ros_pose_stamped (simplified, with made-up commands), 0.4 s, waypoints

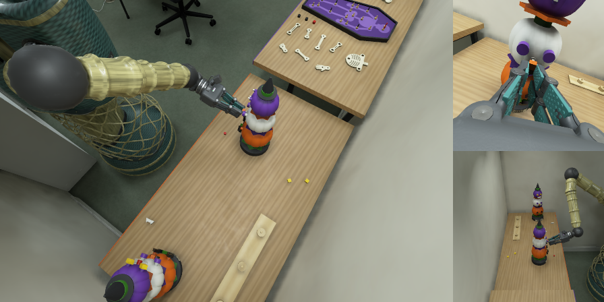R 774 -170 205, 89 -30 -34, -32 -95 0, 11. Base. Camera 809 -649 947, -7 38 -92, 99 15 -1
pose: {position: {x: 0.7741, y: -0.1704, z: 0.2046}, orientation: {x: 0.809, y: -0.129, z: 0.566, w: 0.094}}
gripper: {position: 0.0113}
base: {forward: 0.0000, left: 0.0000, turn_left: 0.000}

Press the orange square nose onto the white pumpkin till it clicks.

pose: {position: {x: 0.7817, y: -0.1734, z: 0.2050}, orientation: {x: 0.812, y: -0.130, z: 0.562, w: 0.092}}
gripper: {position: 0.0061}
